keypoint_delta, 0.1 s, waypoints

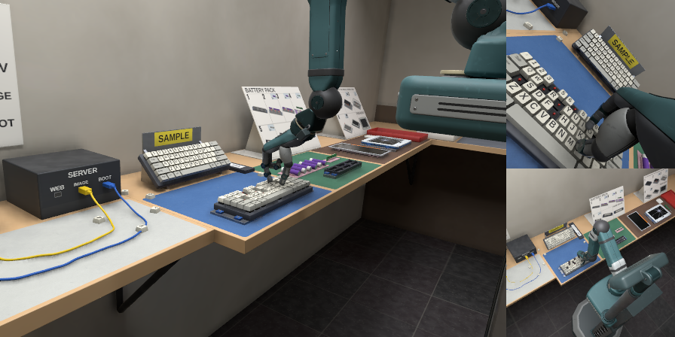R 74 263 924, 4 100 6, -82 0 57, 10, tips 15 29 125, 15 65 125, 7 44 73. Camera 1138, 1 25 97, 100 -6 0

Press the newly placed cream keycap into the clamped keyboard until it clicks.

R500497500495502504487499509t500500500i501499500m500500501
